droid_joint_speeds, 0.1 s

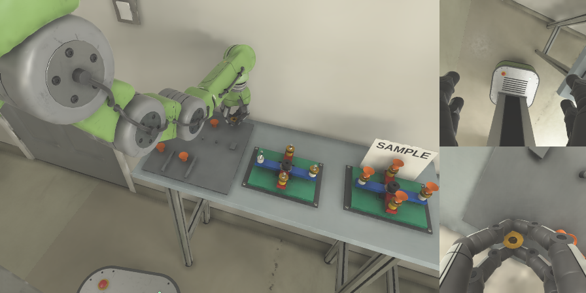R joints 20 28 15 49 149 108 13, 599 -369 36, 7 3 -100, -40 92 0, 0, tips 19 -5 145, 18 7 146, -18 6 146, -18 -5 146. L joints -17 -33 81 67 117 151 -126, 416 94 168, 0 0 -100, 17 -98 0, 126, tips 18 74 147, 18 -74 147, -18 -74 147, -18 74 147. Torso joints 821. Base. Camera -157 -431 721, 67 10 -74, 15 -99 0

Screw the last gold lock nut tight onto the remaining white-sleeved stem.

[0.28, -0.56, 0.55, 0.35, -0.26, 0.64, -1.82, 1.00, 0.000, 0.000, 0.000, 0.000, 0.000, 0.000, 0.000, 0.000, 0.000, 0.000, 0.000, 0.000, 0.00, 0.00, 0.00, 0.00, 0.00, 0.00, 0.00, 0.00, 0.000, 0.000, 0.000, 0.000, 0.000, 0.000, 0.000, 0.000, 0.000, 0.000, 0.000, 0.000, 0.000, 0.000, 0.000, 0.00]
